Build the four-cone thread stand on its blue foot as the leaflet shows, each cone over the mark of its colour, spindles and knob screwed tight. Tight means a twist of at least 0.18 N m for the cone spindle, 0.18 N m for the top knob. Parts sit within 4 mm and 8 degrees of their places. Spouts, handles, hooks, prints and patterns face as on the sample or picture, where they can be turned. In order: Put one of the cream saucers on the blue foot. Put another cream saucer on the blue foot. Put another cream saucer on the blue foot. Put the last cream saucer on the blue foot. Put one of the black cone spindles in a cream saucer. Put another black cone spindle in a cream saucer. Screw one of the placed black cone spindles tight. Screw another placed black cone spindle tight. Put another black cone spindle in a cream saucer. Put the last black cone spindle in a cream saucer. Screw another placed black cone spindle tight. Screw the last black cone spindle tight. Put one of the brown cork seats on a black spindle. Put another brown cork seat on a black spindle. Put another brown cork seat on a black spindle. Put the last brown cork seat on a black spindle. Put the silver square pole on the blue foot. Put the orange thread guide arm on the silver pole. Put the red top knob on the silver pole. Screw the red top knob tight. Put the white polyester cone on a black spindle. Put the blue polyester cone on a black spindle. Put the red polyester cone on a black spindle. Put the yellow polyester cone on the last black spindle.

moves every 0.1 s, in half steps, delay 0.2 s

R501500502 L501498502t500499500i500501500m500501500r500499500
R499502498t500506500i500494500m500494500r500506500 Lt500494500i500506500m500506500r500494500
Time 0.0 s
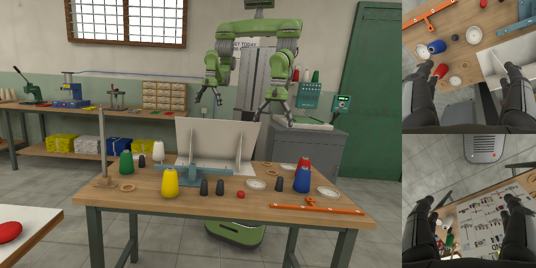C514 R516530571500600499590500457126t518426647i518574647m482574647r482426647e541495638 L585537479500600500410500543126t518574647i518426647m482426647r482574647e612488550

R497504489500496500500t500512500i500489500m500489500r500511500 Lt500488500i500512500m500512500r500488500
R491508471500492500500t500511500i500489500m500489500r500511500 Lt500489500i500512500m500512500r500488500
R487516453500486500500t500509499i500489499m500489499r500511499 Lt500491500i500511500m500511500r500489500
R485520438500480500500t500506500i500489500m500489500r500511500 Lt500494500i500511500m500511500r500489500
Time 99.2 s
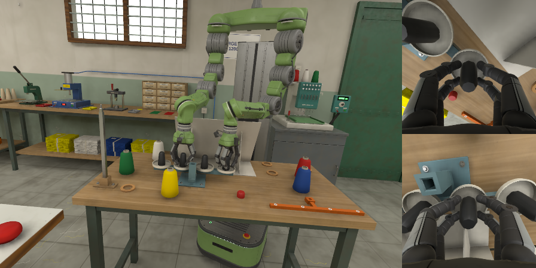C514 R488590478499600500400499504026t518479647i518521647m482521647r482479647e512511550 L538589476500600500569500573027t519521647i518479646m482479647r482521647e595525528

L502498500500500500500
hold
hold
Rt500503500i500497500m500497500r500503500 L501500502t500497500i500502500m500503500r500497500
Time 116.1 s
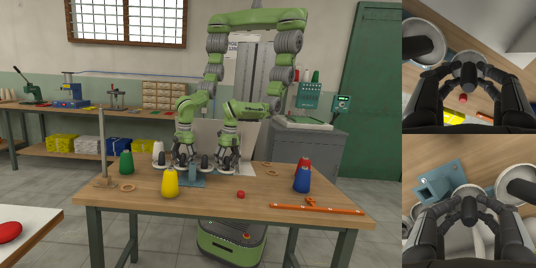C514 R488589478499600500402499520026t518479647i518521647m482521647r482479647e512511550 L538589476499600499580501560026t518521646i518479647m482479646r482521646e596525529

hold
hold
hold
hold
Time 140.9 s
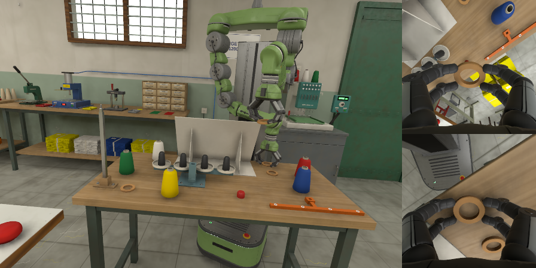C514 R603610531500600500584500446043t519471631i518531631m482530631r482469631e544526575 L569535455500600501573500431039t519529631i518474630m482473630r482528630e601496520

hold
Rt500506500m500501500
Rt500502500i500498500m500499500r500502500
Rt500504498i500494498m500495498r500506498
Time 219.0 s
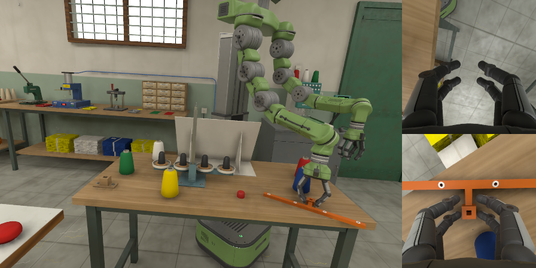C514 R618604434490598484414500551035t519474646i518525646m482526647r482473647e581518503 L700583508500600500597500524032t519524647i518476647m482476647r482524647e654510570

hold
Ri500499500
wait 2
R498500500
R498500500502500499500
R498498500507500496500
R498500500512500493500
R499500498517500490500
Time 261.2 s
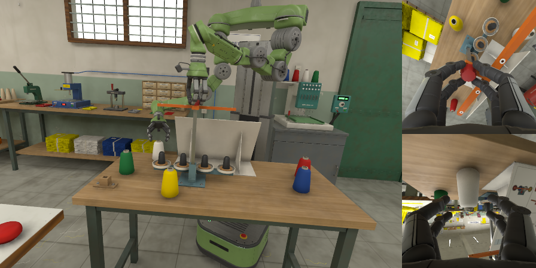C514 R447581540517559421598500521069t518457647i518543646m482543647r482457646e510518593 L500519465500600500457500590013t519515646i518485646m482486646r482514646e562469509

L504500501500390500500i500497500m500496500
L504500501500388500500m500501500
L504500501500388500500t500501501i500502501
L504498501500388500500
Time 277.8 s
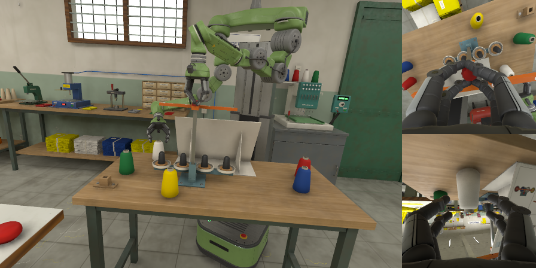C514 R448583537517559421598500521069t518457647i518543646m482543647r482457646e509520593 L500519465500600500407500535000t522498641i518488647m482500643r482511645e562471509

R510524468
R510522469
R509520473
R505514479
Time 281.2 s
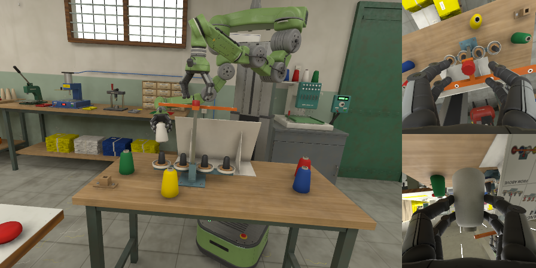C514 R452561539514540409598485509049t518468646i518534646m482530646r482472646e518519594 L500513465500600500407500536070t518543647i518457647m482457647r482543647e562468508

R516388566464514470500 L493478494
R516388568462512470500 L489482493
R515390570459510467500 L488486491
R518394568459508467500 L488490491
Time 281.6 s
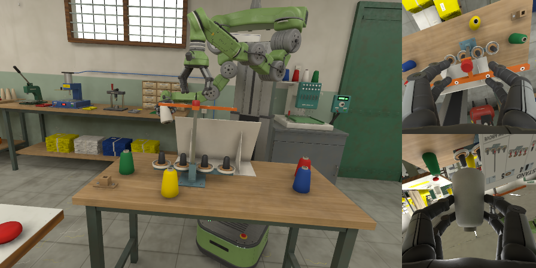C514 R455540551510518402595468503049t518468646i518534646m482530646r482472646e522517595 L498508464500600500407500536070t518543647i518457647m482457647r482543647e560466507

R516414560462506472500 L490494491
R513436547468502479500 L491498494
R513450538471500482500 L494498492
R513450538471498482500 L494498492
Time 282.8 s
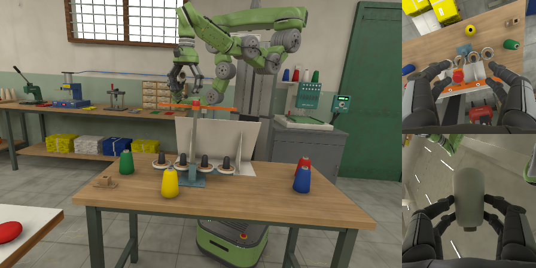C514 R465495591503423436558449563049t518468646i518534646m482530646r482472646e527523593 L489507457501600500407500536070t518543647i518457647m482457647r482543647e551461501

R523494595426450516500
R519496604431448528500
R516494614436450540500
R513494621444454548500
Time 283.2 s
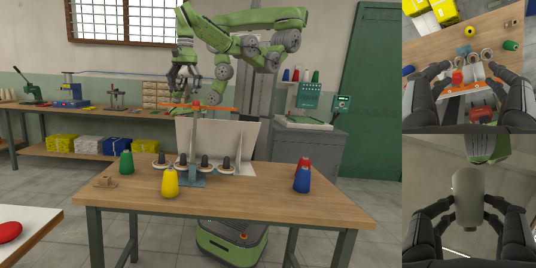C514 R471493611521403488531495595049t518468646i518534646m482530646r482472646e526525594 L488507457500600500407500536070t518543647i518457647m482457647r482543647e550460500

R510496624452460552500
R507498628458464553500
R505500627463468557500 L504498501
R502502629468474560500
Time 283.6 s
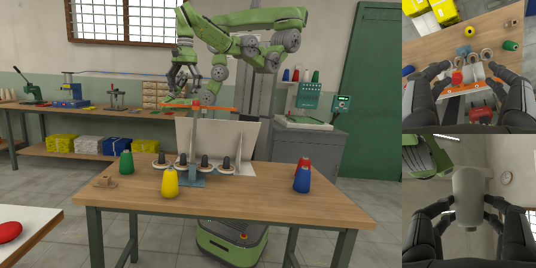C514 R474493641551423537490538592049t518468646i518534646m482530646r482472646e514525597 L488507457500600500407500536070t518543647i518457647m482457647r482543647e550460500

R497510625473480565500
R495522625473484574500
R491542609475490580500
R488556594476494587500
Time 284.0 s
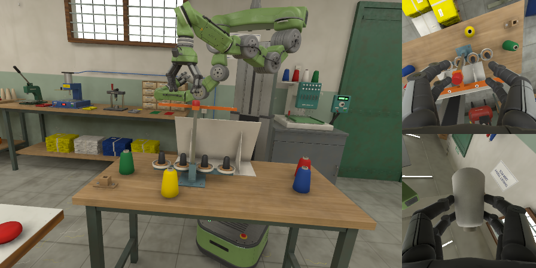C514 R474496664569455556462543582049t518468646i518534646m482530646r482472646e504518602 L488507457500600500407500536070t518543647i518457647m482457647r482543647e550460500

R487558567481498574500
R490548539486502554500
R494542523489504543500
R496538517492504539500
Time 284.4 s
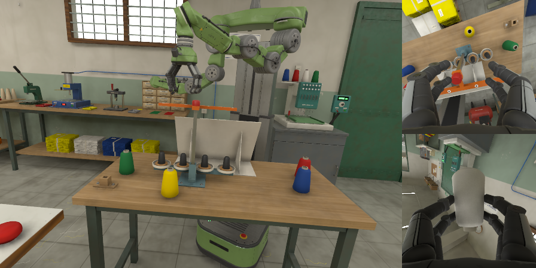C514 R471510682580507560440525576049t518468646i518534646m482530646r482472646e491509611 L487507457500600500407500536070t518543647i518457647m482457647r482543647e550460500

R494540517492506539500
R492556516491512545500
R488568514489518551500
R492566506491518545500
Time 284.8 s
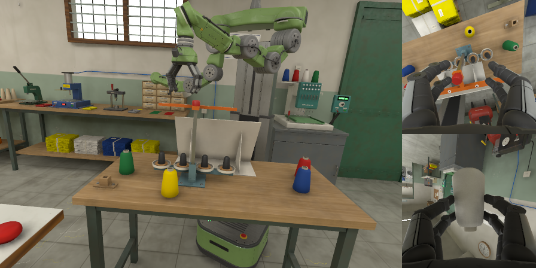C514 R469520685577534555439511579049t518468646i518534646m482530646r482472646e488507614 L488507456500600500407500536070t518543647i518457647m482457647r482543647e550460500

R493552502491512535500e501496513
R496534499494508525500e502500507
R498518500496504516500e501500504
R502508500498502508500e500500502
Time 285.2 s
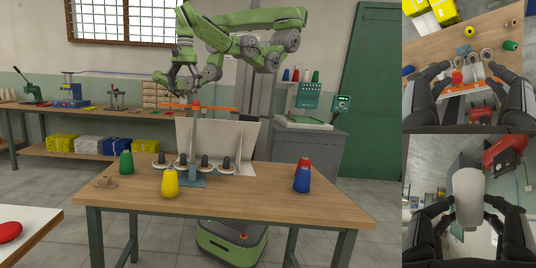C514 R466533686570556544446501584049t518468646i518534646m482530646r482472646e488504617 L488507457500600500407500536070t518543647i518457647m482457647r482543647e550460500

Re500500500
hold
hold
hold
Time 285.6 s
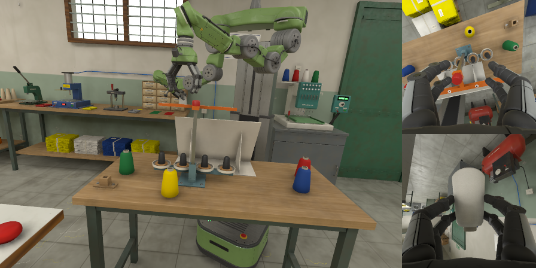C514 R466534686569559543447500585049t518468646i518534646m482530646r482472646e488504618 L488507457500600500407500536070t518543647i518457647m482457647r482543647e550460500

hold
L504500501
hold
hold
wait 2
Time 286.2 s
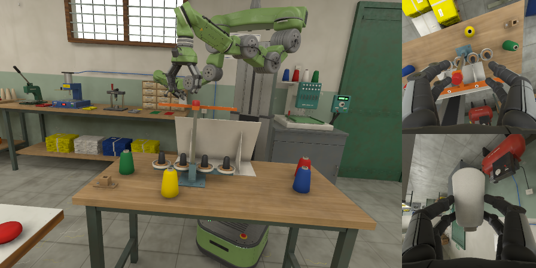C514 R466534686569559543447500585049t518468646i518534646m482530646r482472646e488504618 L488507457500600500407500536070t518543647i518457647m482457647r482543647e550460500

B499501505
B498503514
B497505525
B496507535
B494509544
B492511553
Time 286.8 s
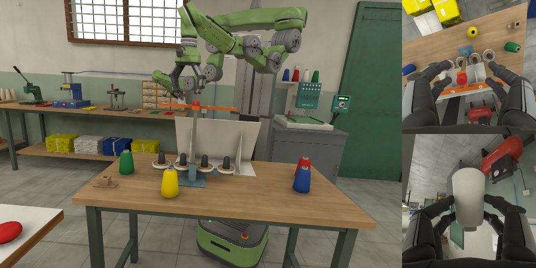C514 R463534681567559546443501582049t518468646i518534646m482530646r482472646e489504612 L495507453500600500405500532070t518543647i518457647m482457647r482543647e557460498

B491512561
R504498501 L505498503 B491513568
B490514573
B489515577
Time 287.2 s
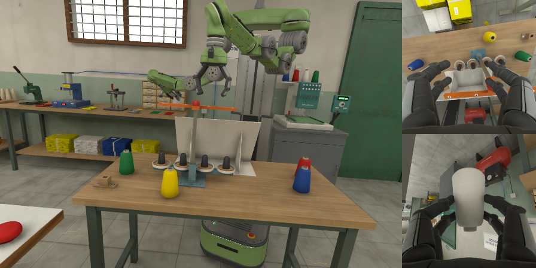C514 R455534661558558556430500572049t518468646i518534646m482530646r482472646e491504597 L523507441500600500401500516070t518543647i518457647m482457647r482543647e578460497

B488516582
B488517584
B488517585
B488517585
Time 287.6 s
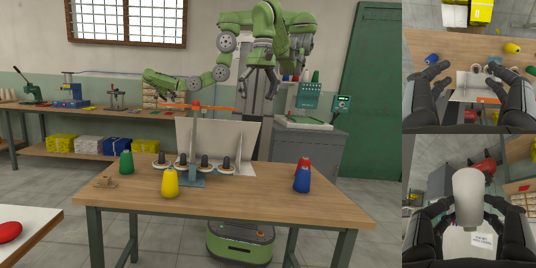C514 R449534636546558567418500557049t518468646i518534646m482530646r482472646e496504583 L558507434500600500400500497070t518543647i518457647m482457647r482543647e599460498

B488516585
B489515581
B489515578
B490514572
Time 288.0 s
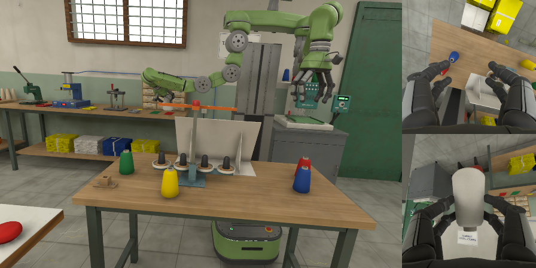C514 R450534601527558577405500532049t518468646i518534646m482530646r482472646e511504560 L610507436500600500405500470070t518543647i518457647m482457647r482543647e634460510

B491513566
B492512559
B493510551
B494508543
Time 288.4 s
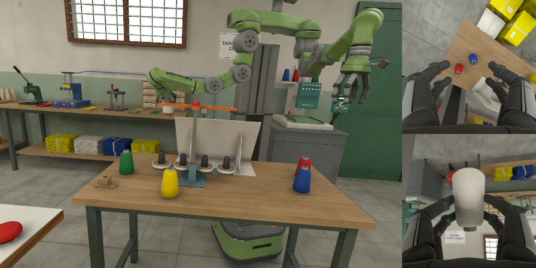C514 R456534575511558580401500513049t518468646i518534646m482530646r482472646e523504548 L646507446500600500413500451070t518543647i518457647m482457647r482543647e654460523

B496507534
B497505523
B498503513
hold
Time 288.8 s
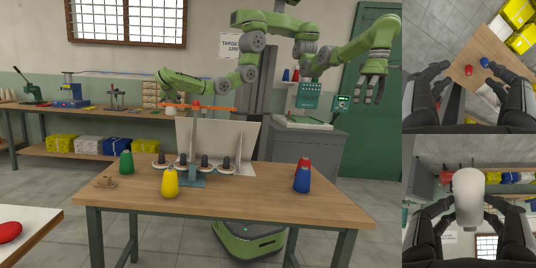C514 R462534561501558581400500501049t518468646i518534646m482530646r482472646e531504543 L665507455500600500419500441070t518543647i518457647m482457647r482543647e663460531

hold
hold
hold
hold
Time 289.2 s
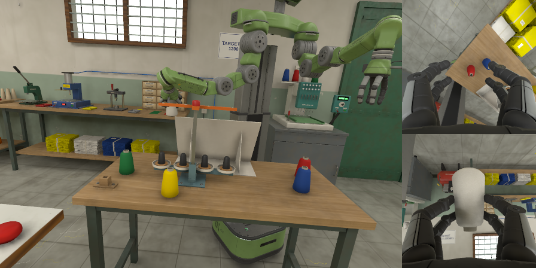C514 R462534560500558581400500500049t518468646i518534646m482530646r482472646e532504542 L668507456500600500420500440070t518543647i518457647m482457647r482543647e664460532

hold
R501492496500496500500 L504494507499498496500
R499486487500492500500 L508490510501496490500
R497474472500484500500 L515482514501492480500e485502502
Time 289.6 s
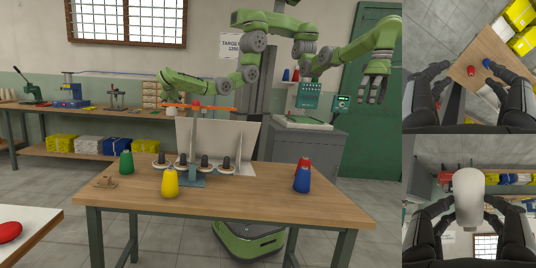C514 R462534560500559581400500500049t518468646i518534646m482530646r482472646e532504542 L668507456500600500420500440070t518543647i518457647m482457647r482543647e664460532

R496462460500476500500 L522474520502490469500e478500505
R494446441500464500500 L530466526501484457500e471498509
R494434428500454500500 L539458533502480445500e464490511
R492424418500442500500 L548452539501480432500e460500512
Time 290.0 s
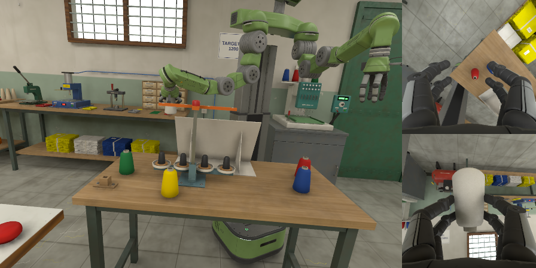C514 R461528552489558580401501486049t518468646i518534646m482530646r482472646e535504540 L672503459517599501425514435070t518543647i518457647m482457647r482543647e660460534

R492420409498436500500e518504488 L555444543501480422500e457512514
R497428400498442500500e526486478 L558442546501480416500e461528515
R501436389500452502500e515474467 L559440544499484413500e467542514
R503450381500466502500e504468453 L557444543500488411500e476558521
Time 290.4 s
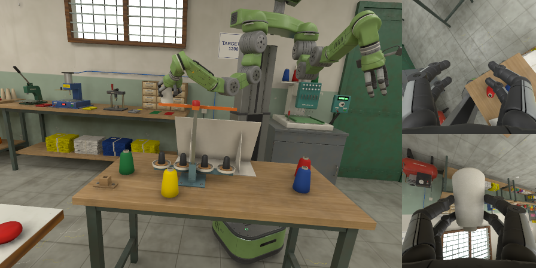C514 R459513534458559569415500447049t518468646i518534646m482530646r482472646e541503536 L683493466560580507449544426071t518543647i518457647m482457647r482543647e653463537

R506460378500476500500e492466440 L554454540502492410500e485566525
R507462374500484500500e487456431 L542460531502498410500
R510468372500488500500e488450425 L528472521504504410500
R516470374498490501500 L506488510506508411500
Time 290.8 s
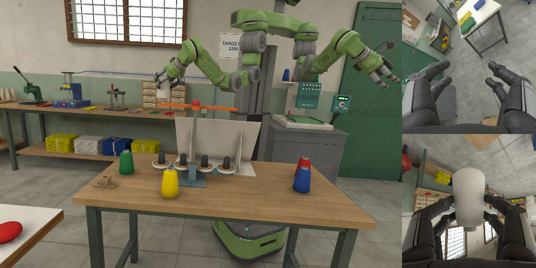C514 R459503508443559557429500429049t518468646i518534646m482530646r482472646e541496524 L695481474594531513489564424071t518543647i518457647m482457647r482543647e649475543

R521472375498490501500 L484504496506510411500
R528476375498490500500t500517496i501474492m501475492r501523493 L462524486510514412500
R537482377498490500500 L449534483512518412500
R549490380498490500500 L438544482516524413500
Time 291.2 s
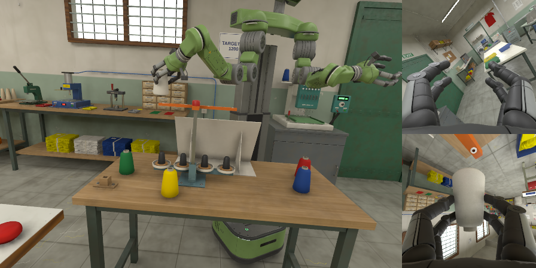C514 R461498485439558554434500425049t518468646i518534646m482530646r482472646e539487512 L695477475597478508520563425071t518543647i518457647m482457647r482543647e649486546

R562496386498492500500 L434548485521526417500
R578504398498492500500 L429552486525528418500
R591516412498492501500 L429552488527528420500
R596536432498492501500 L428556490528528421500
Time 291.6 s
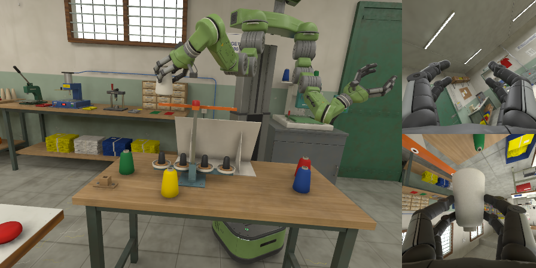C514 R471496459436559550439501421049t518468646i518534646m482530646r482471646e542477497 L682483470568428490544552427071t518543647i518457647m482457647r482543647e651497547

R597554450498492500500 L430560492532528422500e543550540
R594576472e548526490 L432570493536530423500e546544553
R589590492500496500500e547542502 L436578498540528424500e544534555
R582602509 L442588502542526424500e542518554
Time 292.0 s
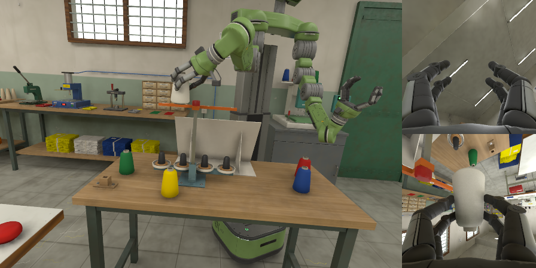C514 R490503443433559546443500418049t518468646i518534646m482530646r482471646e552475489 L666494466517408464554539426071t518543647i518457647m482457647r482543647e658507552

R577608522 L448596503546524425500
R569610530 L451604504545522427500
R565612537 L455610505545520427500
R560608540 L461612509545518429500
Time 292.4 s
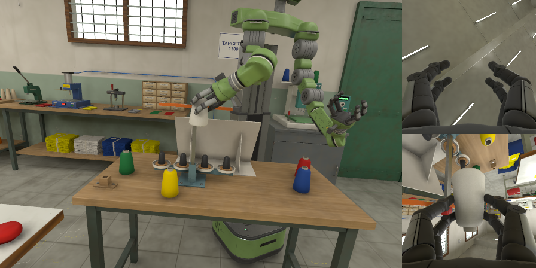C514 R507523443432558545445500417049t518468646i518534646m482530646r482471646e561485491 L652512465464427441558532425071t518543647i518457647m482457647r482543647e666512564

R555604545 L463614509545514429500
R544588544 L466614510541512430500
R532570545 L468612511538510433500
R515548545 L468610511535508435500
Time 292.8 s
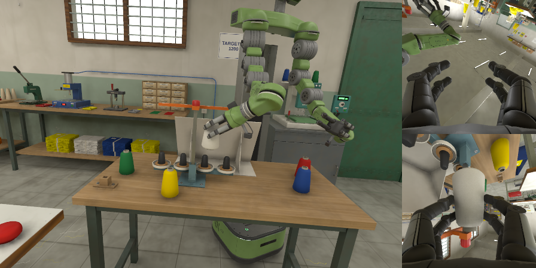C514 R520549451432558545445500417049t518468646i518534646m482530646r482471646e568501501 L641540465429482432564523427071t518543647i518457647m482457647r482543647e668511573

R499532551 L470608511533508436500
R482514562 L474598512527506443500
R471504573 L479586511521506450500
R467498574500500500500 L483568510517504459500
